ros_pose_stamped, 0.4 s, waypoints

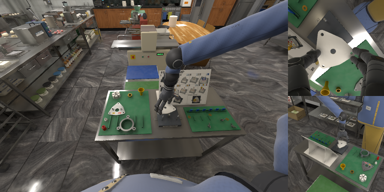R 572 -165 141, 0 0 -100, -68 73 0, 94, tips 0 -58 177, 15 59 178, -15 58 178. Base. Camera 136 -9 722, 68 -2 -73, -3 -100 0
pose: {position: {x: 0.5722, y: -0.1647, z: 0.1406}, orientation: {x: 0.366, y: -0.931, z: 0.000, w: 0.002}}
gripper: {position: 0.0945}
thumb: {thumb_x: 0.0000, thumb_y: -0.0584, thumb_z: 0.1770}
index: {index_x: 0.0152, index_y: 0.0593, index_z: 0.1784}
middle: {middle_x: -0.0152, middle_y: 0.0579, middle_z: 0.1785}
base: {forward: 0.0000, left: 0.0000, turn_left: 0.000}

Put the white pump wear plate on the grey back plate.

pose: {position: {x: 0.5512, y: -0.1964, z: 0.1299}, orientation: {x: 0.259, y: -0.966, z: 0.001, w: 0.008}}
gripper: {position: 0.0800}
thumb: {thumb_x: 0.0000, thumb_y: -0.0333, thumb_z: 0.1746}
index: {index_x: 0.0152, index_y: 0.0374, index_z: 0.1771}
middle: {middle_x: -0.0152, middle_y: 0.0360, middle_z: 0.1772}
base: {forward: 0.0001, left: 0.0002, turn_left: 0.000}
